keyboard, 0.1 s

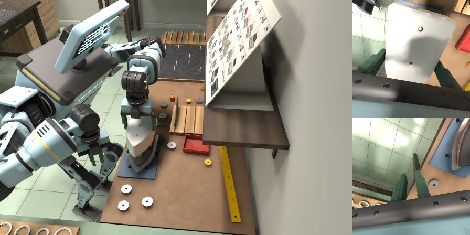R -294 752 646, -1 100 1, 88 0 48, 19. L -149 711 784, 0 100 -1, 99 0 -10, 100. Base. Camera 862, -1 65 76, 100 1 0

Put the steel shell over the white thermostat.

L> x10
